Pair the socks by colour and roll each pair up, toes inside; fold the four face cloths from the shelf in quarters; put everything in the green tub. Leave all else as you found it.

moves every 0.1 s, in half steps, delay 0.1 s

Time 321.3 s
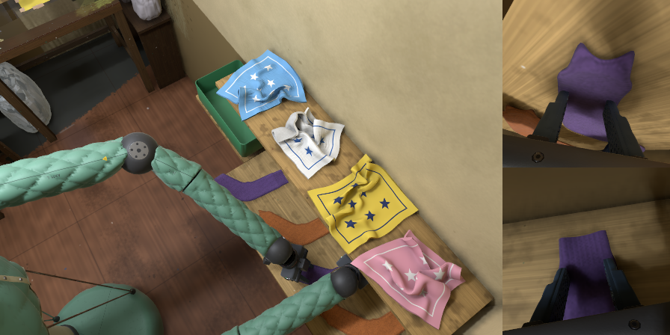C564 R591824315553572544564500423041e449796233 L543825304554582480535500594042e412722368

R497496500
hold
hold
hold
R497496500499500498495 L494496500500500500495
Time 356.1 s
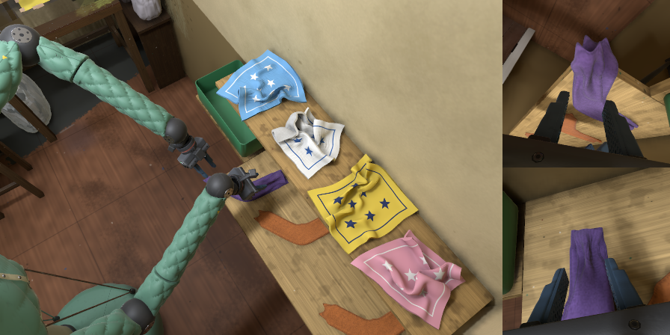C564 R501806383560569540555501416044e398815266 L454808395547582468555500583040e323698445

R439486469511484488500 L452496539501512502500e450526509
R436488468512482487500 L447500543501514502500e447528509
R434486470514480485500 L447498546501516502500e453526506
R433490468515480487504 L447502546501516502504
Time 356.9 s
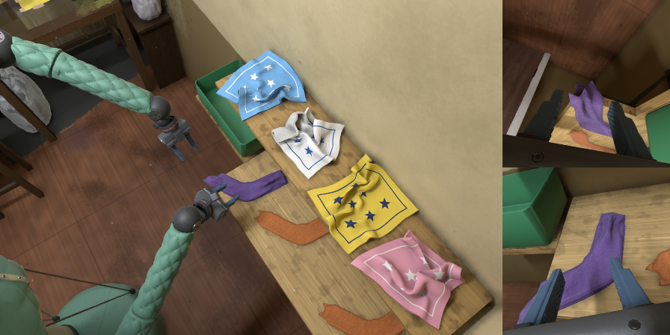C564 R474801371558549565574502433053e384829237 L432809414538584461571500570053e299704448

R455494475509486489500 L464498531501512502500e482508500
R463494482509488492503 L471498525501510502500e484508500
R471494488506492495500 L479498518e494510500
R484494490503494497500 L486496512500504500500e497504500
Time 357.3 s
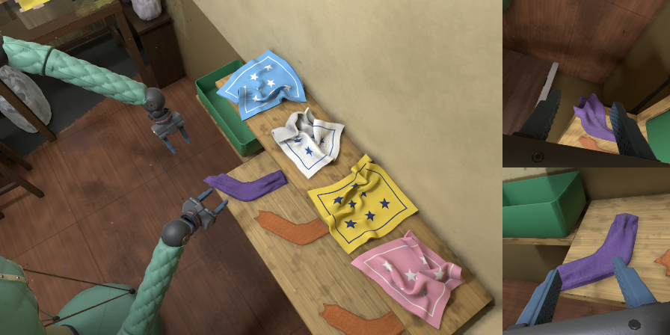C564 R464800367554540574581500441060e381831224 L425809421534584458577501564058e293705449

R490496495 L493496504e504508499
R496498495502498499500 Le510510499
hold
hold
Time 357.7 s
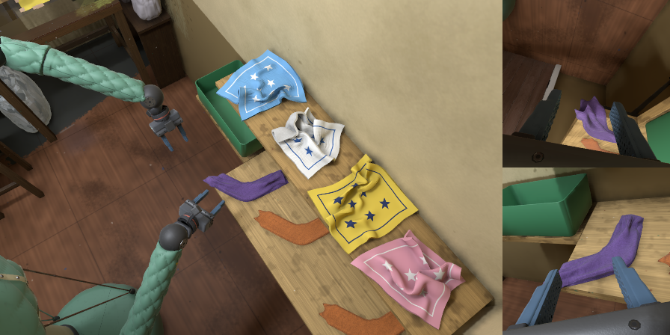C564 R462799366552538576583500444060e381830221 L423809423533584458578501562058e291705448

R498496501503500500500
R495496504
R491496508508498501500
R489494512514496501503
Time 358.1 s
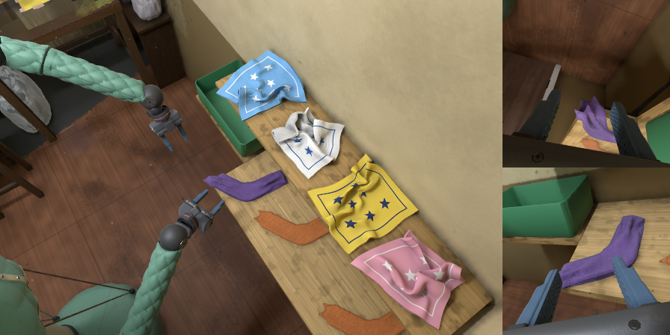C564 R461799366552537577583500444060e381831221 L423809423533584458578501562058e291705448

R485496516520496501500
R482494519522494504500
R479494518525494505500
R477492517528494505500
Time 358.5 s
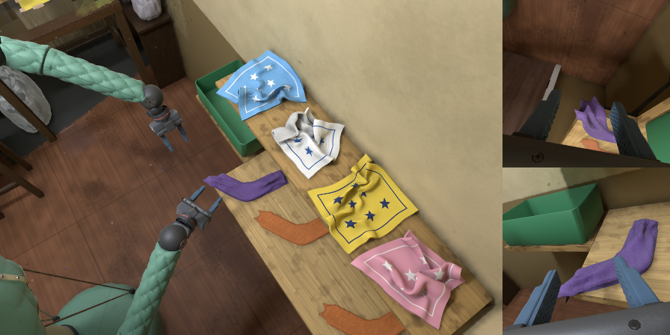C564 R458799371548526584585510448063e377831220 L423809423533584458578501562058e292705449

R475492517531494508500
R475490517532494509500
R478490514530494511500
R478490511530494514503
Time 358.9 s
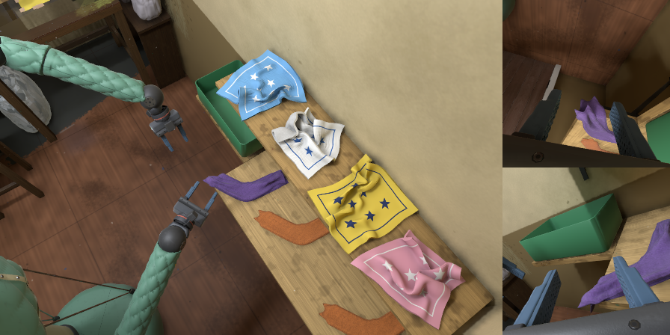C564 R453797375544510589586526455063e373832219 L423809423533584458578501562058e292705448

R479492510532494515500
R480494507530496516500
R483494504528496518500
R485494505525494520500
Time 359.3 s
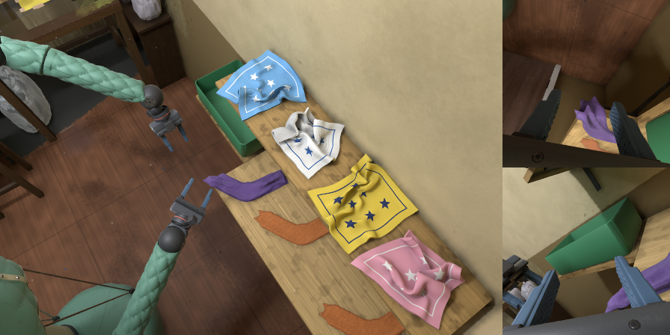C564 R449796377541495591583545466066e371832218 L423809423533584458578501562058e292705449

R488498505522494523500
R490500506524494527500
R488504508525492532500
R488506505526490536503
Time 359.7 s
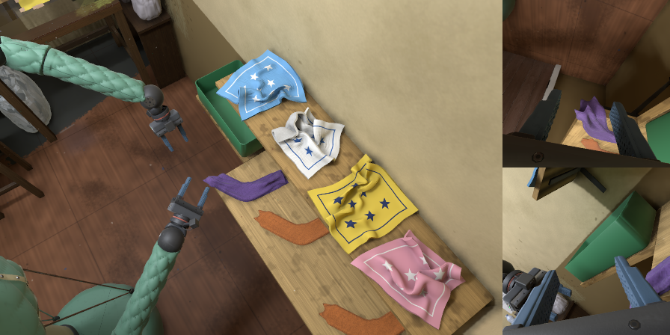C564 R446797379538486591574564479066e371832218 L423809423533584458578501562058e292705448

R490508504527490543500
R493508504529490549500
R493510504530488553500
R494514502530488556500
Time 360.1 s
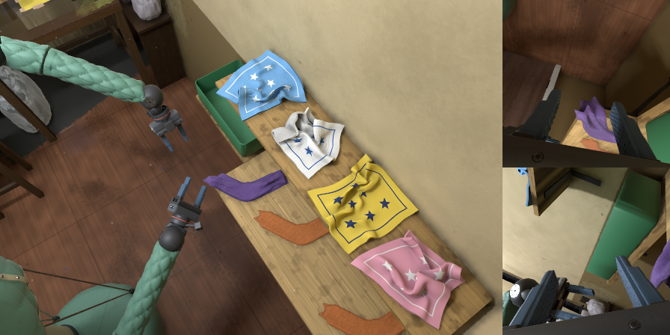C564 R445799380537481591554584496069e372832217 L423809423533584458578501562058e292705449

R498516501528488557500
R501518502527488559500
R503518500528490560503
R502520499527490562500
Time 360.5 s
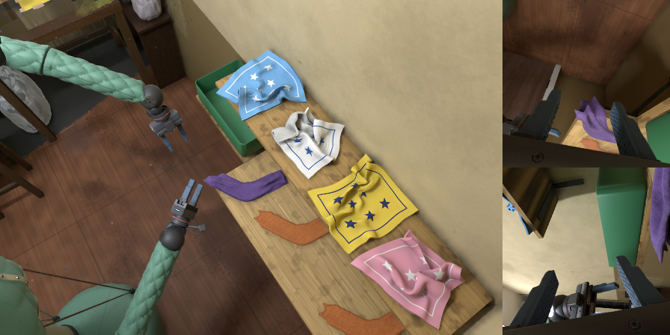C564 R444803381539477589508597521069e374832216 L423809423533584458578501562058e292705448

R502520499528490563500
R504520499527490559500
R506520500526490557500
R506518500524492556500e495504515
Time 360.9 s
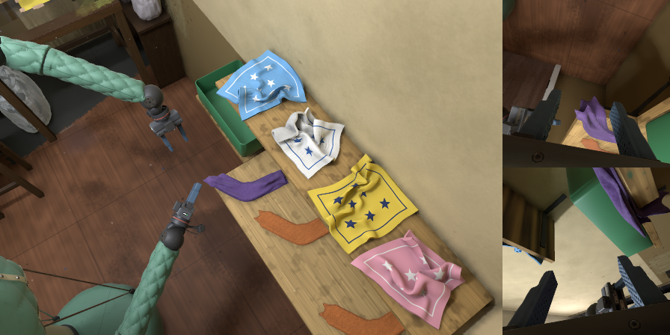C564 R445808382542478588464585539072e376832216 L423809423533584458578501562058e292705448

R503516500524492558500e483504520
R503516500524492558503e487502519
R504516502525492560500e492500518
R504520502528492563500e484502522
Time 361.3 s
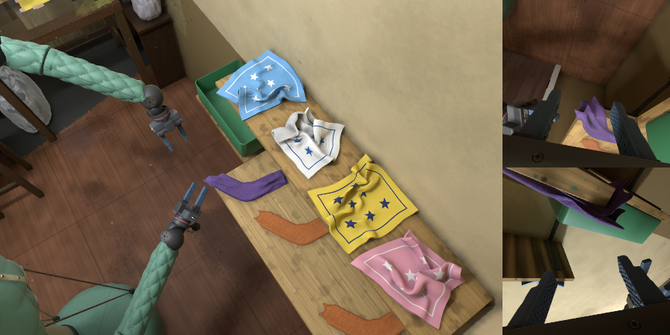C564 R446812382546481587434559547075e373832217 L423809423533584458578501562058e291705449

R504520502528492566500e468502527
R504520502529492567500e448500537
R503518503529492565500e478500524
R501520502527494562500e520498504
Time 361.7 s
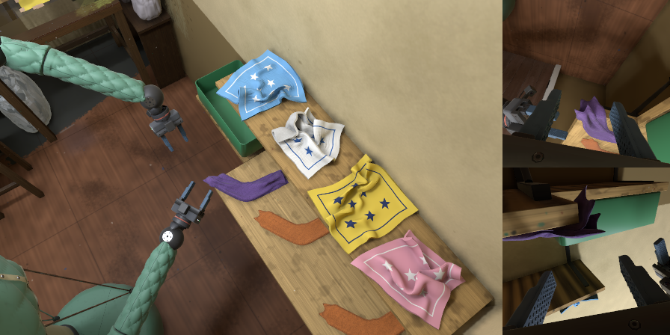C564 R447817383549486586413504550075e365833222 L423809423533584458578501562058e292705449

R504518502525494560500e536498498
R503522503526494564503e528496502
R500520503525494563500e521498506
R498518504524496558500e518498508
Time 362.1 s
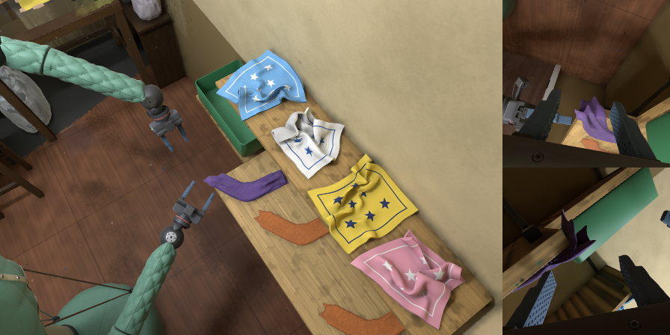C564 R448821384550491586418463543075e370833221 L423809423533584458578501562058e292705449

R498516504522496553500e515498508
R498514504519496550500
R498512501517498544500
R497510500513498534500
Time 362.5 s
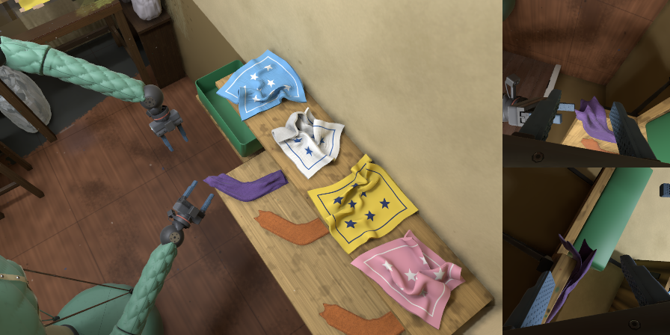C564 R447825386550497587440427532078e372832221 L423809423533584458578501562058e291705448

R496506501511498525500
R497502500506500516500
R499500498502500509500
hold
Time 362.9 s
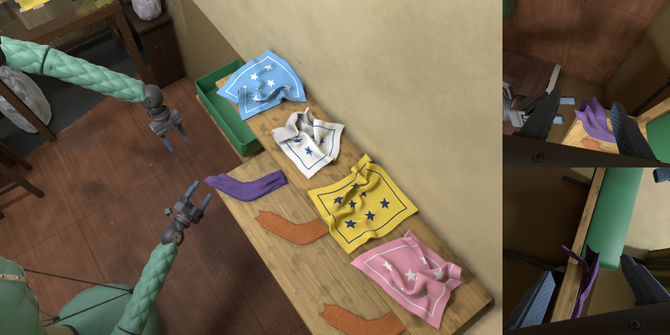C564 R447827386549500587455414525078e372832221 L423809423533584458578501562058e292705448

hold
hold
R503496503
R507496508
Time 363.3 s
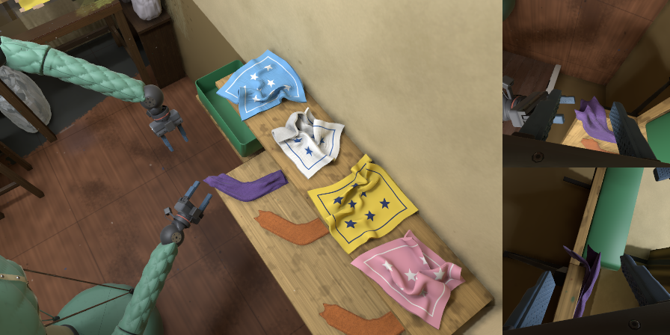C564 R447828386549501587456414525078e373832221 L423809423533584458578501562058e292705449

R512498514
R515498521
R521496527
R522496531
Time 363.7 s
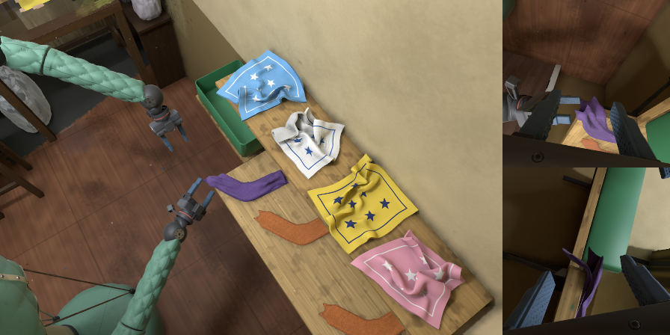C564 R450828390549500587456414525078e375832224 L423809423533584458578501562058e292705448

R522498531
R520496533
R519496531
R515496529
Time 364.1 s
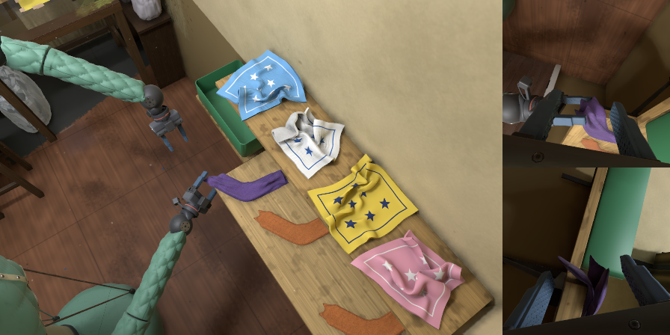C564 R455828397549500587456414525078e378830232 L423809423533584458578501562058e291705449

R508498522
R503498516
R498494513501500502500
R492494509501500502497
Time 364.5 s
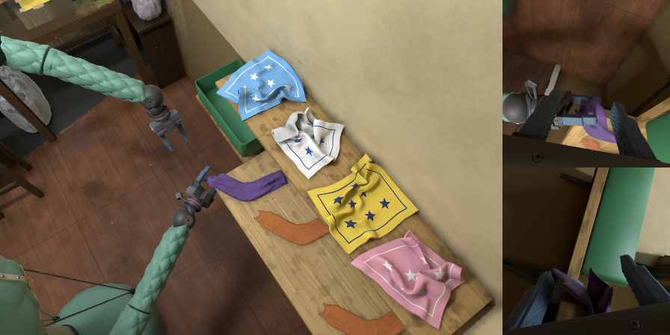C564 R456828403549500587457413525078e379829238 L423809423533584458578501562058e291705448

R490494506503500503500
R488494505503500503496
R487492506503500503500
R488492505504500505500
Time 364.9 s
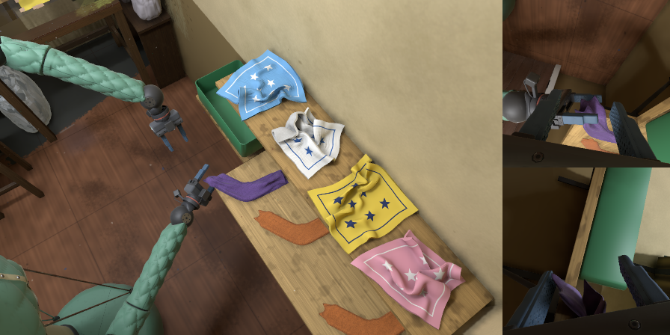C564 R454827405549500587458412524074e376829240 L423809423533584458578501562058e291705449

R490492504502500506500
R493492501504500507491
R499490498505500509500
R502488496506500510494
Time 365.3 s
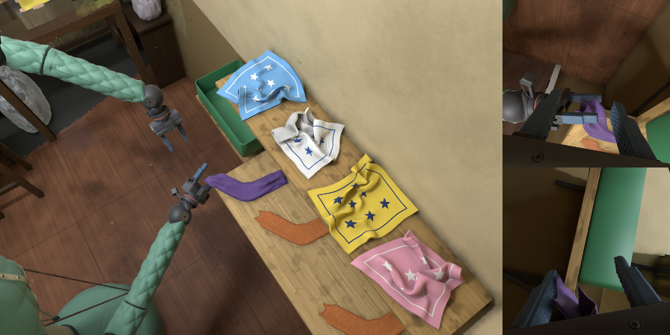C564 R452826405549500587463409521065e375829241 L423809423533584458578501562058e291705449

R505486493508500512500
R506486492510500515493
R508486493509500516500
R506488495507500515494
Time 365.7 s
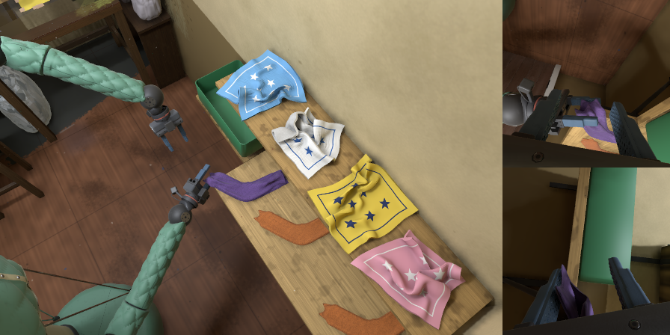C564 R454824405549500587471406516052e376829240 L423809423533584458578501562058e291705448

R505490496506500510500
R503492495505500509500
hold
hold
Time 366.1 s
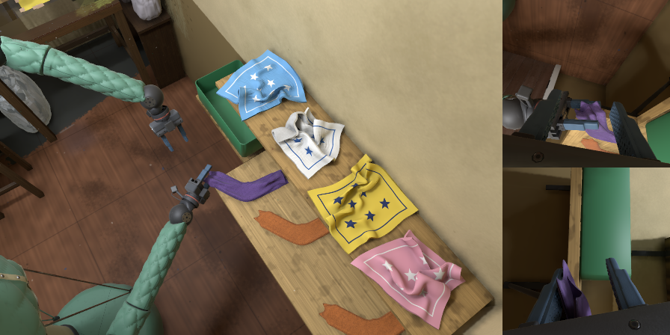C564 R454823404549500587479403512046e377829240 L423809423533584458578501562058e291705449

hold
R500498497501500502493
R502500499501500502486
R503502497
R503502497501500502487
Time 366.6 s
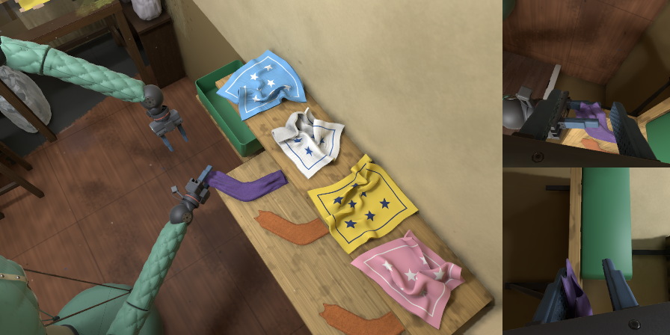C564 R455823404549500587480403512032e378829240 L423809423533584458578501562058e291705449

R503502497503500503500
R502504499504500505493
R502504499
R503504497503500503493
